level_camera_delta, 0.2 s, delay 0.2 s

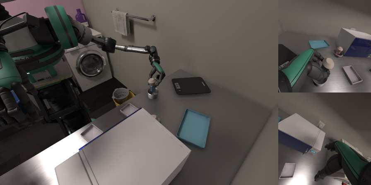R -297 231 224, -1 100 0, 52 0 -85, 96, tips 15 -12 123, 21 106 124, 4 106 125, -13 107 122, -28 104 102. L 54 464 571, -47 65 -60, -76 5 64, 15, tips 15 -26 124, 15 -67 125, 7 -45 62, -10 -43 56, -22 -42 51. Camera 568, -4 68 73, 100 6 0

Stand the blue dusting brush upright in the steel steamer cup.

R500500500 L506505506499494508485t501491498i501508498m500501501r500501500l500500500
